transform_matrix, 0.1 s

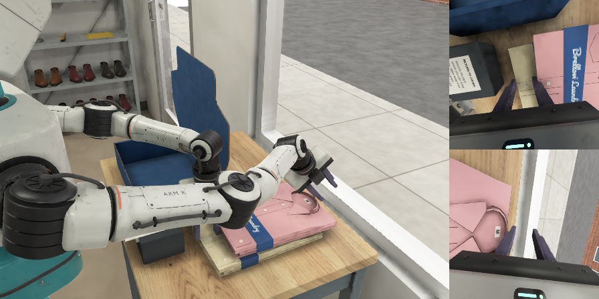R 791 -272 871, 64 -11 -76, 71 -29 64, 45. L 444 -127 841, -3 1 -100, 92 -38 -3, 44. Base. Camera -54 -691 1513, 62 61 -49, 70 -71 0
right matrix: 0.293 0.710 0.640 0.791 0.950 -0.294 -0.108 -0.272 0.112 0.639 -0.761 0.871; gripper: 0.045
left matrix: 0.381 0.924 -0.027 0.444 0.925 -0.381 0.010 -0.127 -0.001 -0.029 -1.000 0.841; gripper: 0.044
base: 0.000 0.000 0.000

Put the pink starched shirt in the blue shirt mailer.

right matrix: 0.297 0.816 0.495 0.752 0.945 -0.327 -0.028 -0.265 0.139 0.476 -0.868 0.863; gripper: 0.050
left matrix: 0.373 0.928 -0.013 0.443 0.927 -0.373 -0.036 -0.138 -0.038 0.001 -0.999 0.846; gripper: 0.050
